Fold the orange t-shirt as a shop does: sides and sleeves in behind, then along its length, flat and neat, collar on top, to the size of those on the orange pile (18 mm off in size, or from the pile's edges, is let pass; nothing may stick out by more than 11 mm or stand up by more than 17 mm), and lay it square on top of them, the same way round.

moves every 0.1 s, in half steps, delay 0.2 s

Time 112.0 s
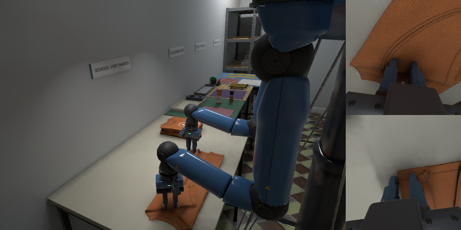C521 R518650498501600499590499457024e590601465 L492649402500600500600500510024e558602359

R504496498500500500508
R504500498
R504502498
R504502498
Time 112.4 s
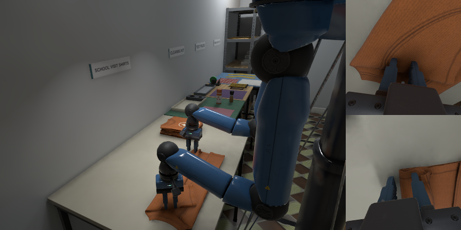C521 R520649497501600499590499457032e591601464 L492649402500600500600500510024e558602359

R504502498500500500509
R504502498
R504502498
R504502498
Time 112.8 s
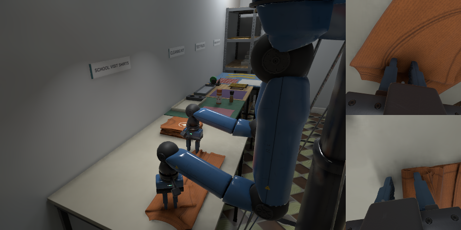C521 R520650497501600499590499457041e592601464 L492649402500600500600500510024e558602359

R504502498500500500508
R504502498
R504500498
R504500498
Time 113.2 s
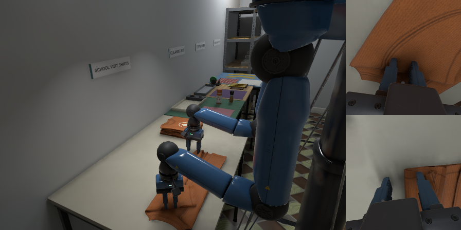C521 R521650496501600499590499457048e593601463 L492649402500600500600500510024e558602359

R504502498500500500508
R504502498
R504500498
R504502498
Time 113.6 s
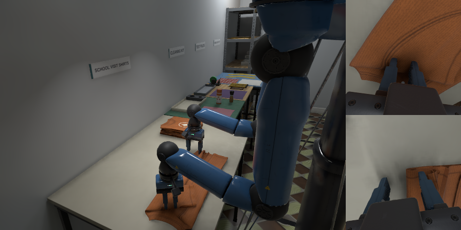C521 R522650496501600499590499457056e593601463 L492649402500600500600500510024e558602359

R504502498
hold
hold
hold
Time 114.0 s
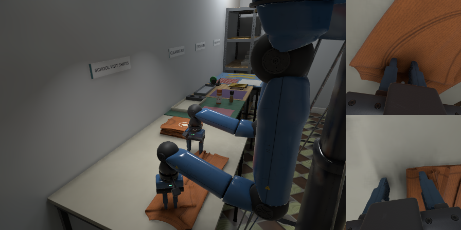C521 R523650496501600499590499457056e594602463 L492649402500600500600500510024e558602359

hold
R498502500
R498502502
R496502502
R494502504
R490502506
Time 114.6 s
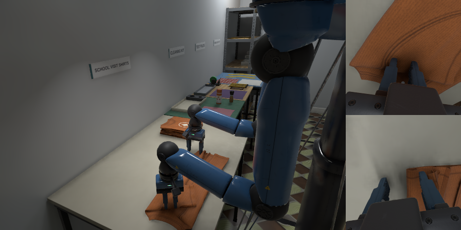C521 R523650496501600499590499457056e594602463 L492649402500600500600500510024e558602359

R488502506
R488502506
R488502506
R488502508
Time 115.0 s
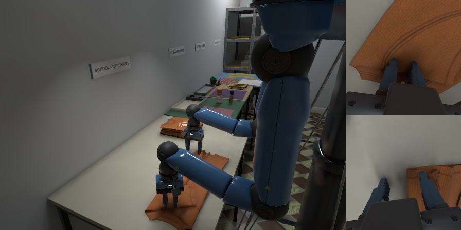C521 R521650497501600499590499457056e592601463 L492649402500600500600500510024e558602359

R486502508
R486502508502500502500
R486502508
R486502508
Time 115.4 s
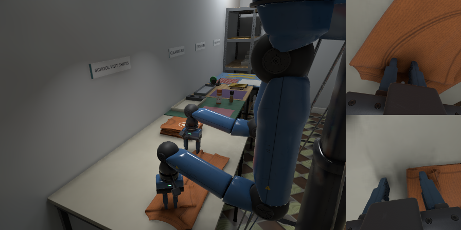C521 R519650498501600499590499457056e590601465 L492649402500600500600500510024e558602359

R486502508
R486502508
R486502508
R488502508
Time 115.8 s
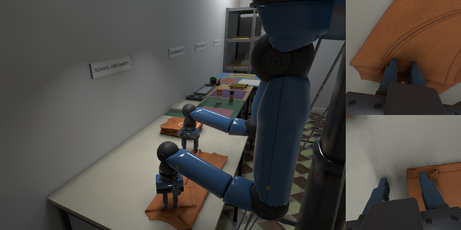C521 R516650500501600500590499457057e587601466 L492649402500600500600500510024e558602359

R488502506
R488502506
R490502506
R492500504
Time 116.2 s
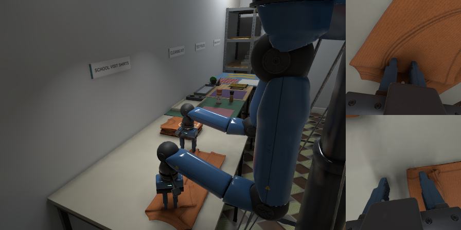C521 R513650501501600500590499457057e585600467 L492649402500600500600500510024e558602359

R494502504
hold
hold
R498502502
